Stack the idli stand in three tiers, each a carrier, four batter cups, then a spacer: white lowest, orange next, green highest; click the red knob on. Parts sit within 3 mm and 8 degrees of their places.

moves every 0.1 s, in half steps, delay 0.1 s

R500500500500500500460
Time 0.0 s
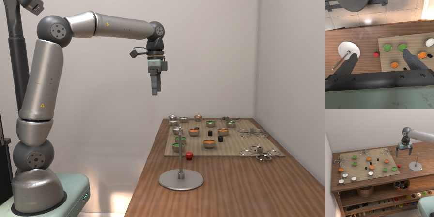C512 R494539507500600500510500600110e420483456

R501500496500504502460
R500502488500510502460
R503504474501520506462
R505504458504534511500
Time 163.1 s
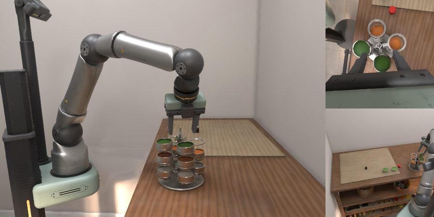C512 R513560449490590543597500522067e445495475

R479502577504448502500
R481508579506446502500e497492520
R487512578506446504500
R491516576504446504500
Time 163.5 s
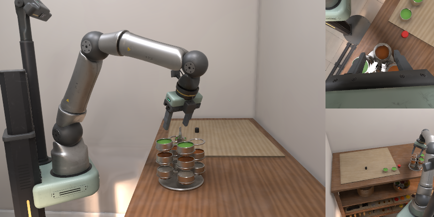C512 R510561464474588539583500555067e445493479

R497518578504446502500
R501522576504448504500
R503526574502448504500
R507530572502448504500
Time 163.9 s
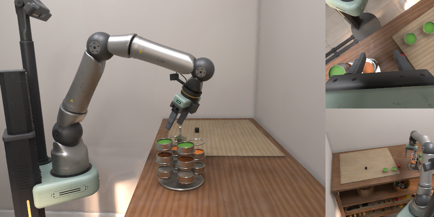C512 R509566482457586527554500584067e448493484

R511532570502448506500
R517536571502448506500
R517536571502448504500
R517536569502448504500
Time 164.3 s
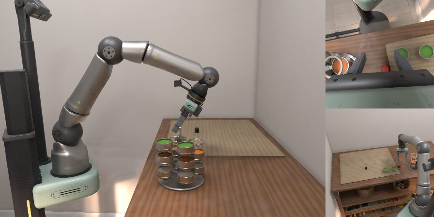C512 R512573498447584508515500599067e456497490

R520538567500450504500
R518534559500456504500
R514528551500462504500e529524523
R509520534500474502500
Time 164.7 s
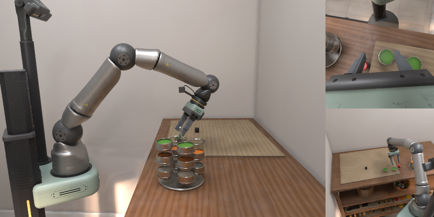C512 R516581512444582488478500598067e465502498

R505512520500484500500
R502504508
hold
R500500500
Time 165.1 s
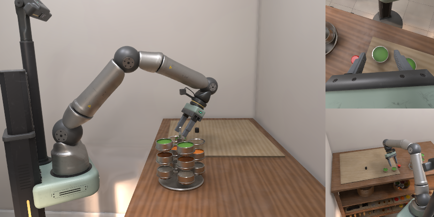C512 R517583516446582482468500595067e468505500

hold
R500502500
R492512496
R484526493
R484544495
R490558498
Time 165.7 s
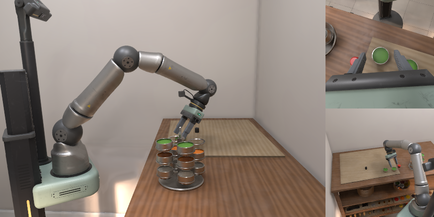C512 R515586515446582482468500595067e467504500

R496548498
R498530500
R500516500
hold
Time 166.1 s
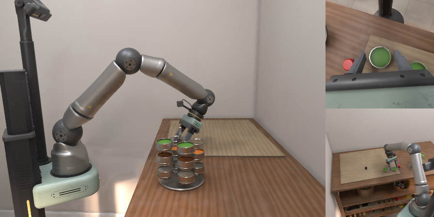C512 R514596514446582482468500595067e470507500

hold
R500498500500500500475
hold
R500500500
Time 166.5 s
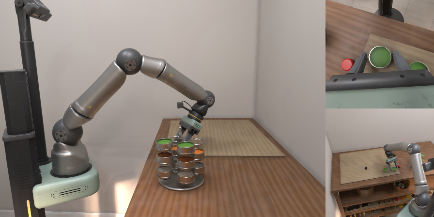C512 R514597514446582482468500595051e470507499

hold
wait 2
R500490500
R500474500500498500500
R498452490500496500500
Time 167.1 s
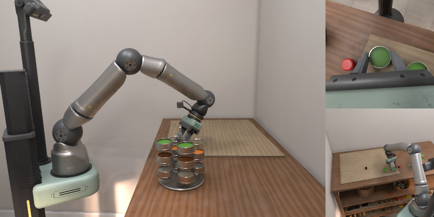C512 R514596514446582482468500595051e470507500

R499438476500492500500
R496430452500482500500
R495430432500474500500
R493436420498472500500e461472477
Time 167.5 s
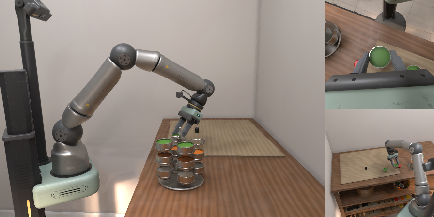C512 R514583509448582478461500592051e464501499

R493444416498470502500
R491446412500468502500
R493448412500468500500
R493452412498468500500
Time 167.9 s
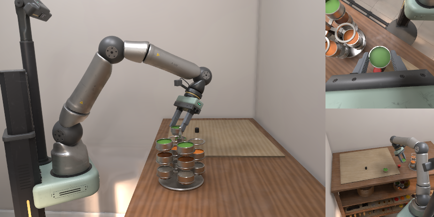C512 R512570490454582466441499581051e454495494

R493456412498470500500
R493464420500472500500
R494476434500476500500
R498488454498484500500
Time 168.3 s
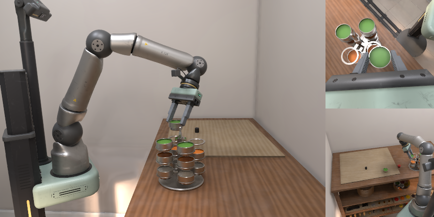C512 R510560470463582457424500565051e445490492

R499494472498492500500
R499500486500496500500
hold
hold
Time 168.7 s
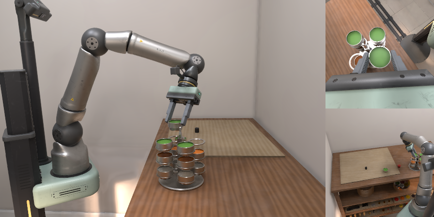C512 R510559463467582453418500558051e441489491

hold
hold
R500512500
R500528500
R500538500
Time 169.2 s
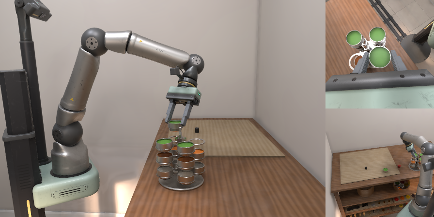C512 R510560463467582453418500558051e442489491

R502538500
R500532500
R500524500500500500511
R500512500
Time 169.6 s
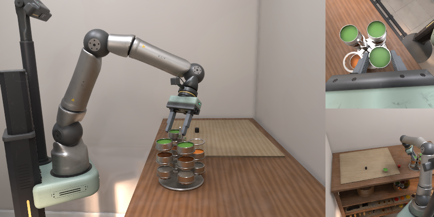C512 R510568463467582453418500558051e444490490

R500504500
hold
hold
hold
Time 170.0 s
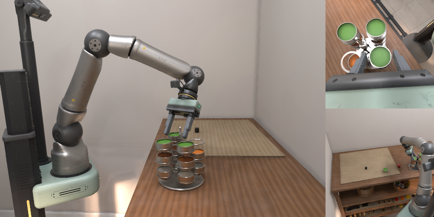C512 R510570463467582453418500558062e445490490

R504486504
R506474510
R507472530
R512478554
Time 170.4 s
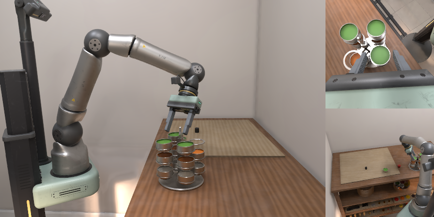C512 R510566465467582453419500558062e444490490

R515498585e517506515
R514520607500500500506e527512517
R516532619
R513536623
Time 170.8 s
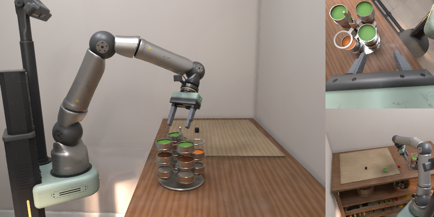C512 R514567485467582453418500558068e448491494

R514538621
R514536621
R516536621
R514538619
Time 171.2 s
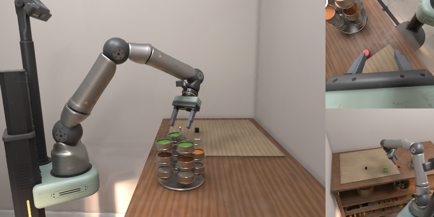C512 R517575513467582453418500558068e458497502

R512534607
R511528592e541538538
R508520566
R507514538
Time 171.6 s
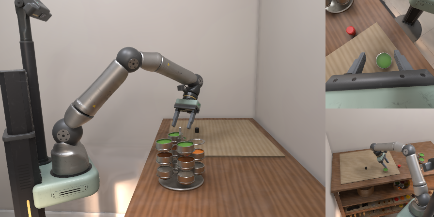C512 R519582535467582453418500558068e468505512

R503506516
hold
hold
R494512494
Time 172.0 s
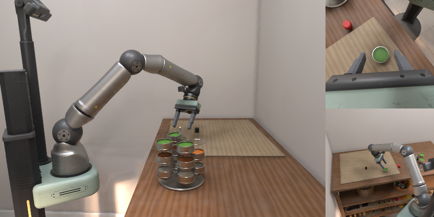C512 R520583539467582453418500558068e470508515

R490528488
R492546488
R496556494
R498548498
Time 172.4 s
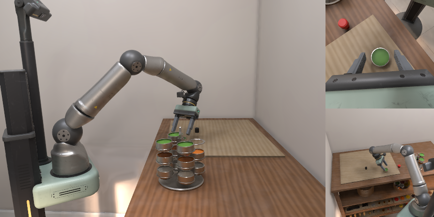C512 R519593537467582453418500558068e472509514

R498530500
R500514500
hold
R500500500
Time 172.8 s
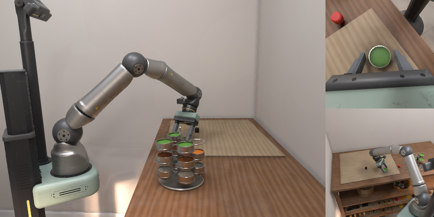C512 R518597536467582453418500558068e473510514

R500500500500500500475
hold
hold
hold
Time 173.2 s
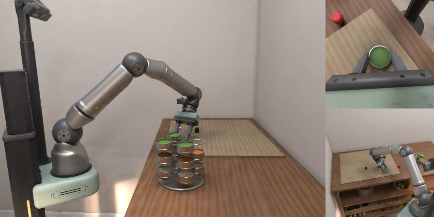C512 R518597536467582453418500558052e473510514

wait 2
R500488500
R500472498
R501450482
R505436460
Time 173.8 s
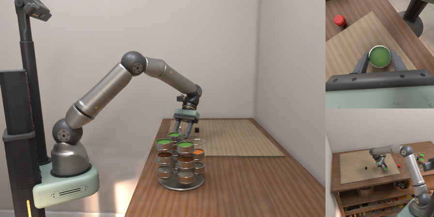C512 R518593536467582453418500558052e472509514

R509436428
R512442400e470470451
R512448386
R514456384
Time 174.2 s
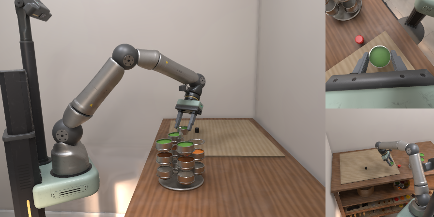C512 R521579518467582453418500558052e465502507

R514458386
R514458384
R512458384
R512460384
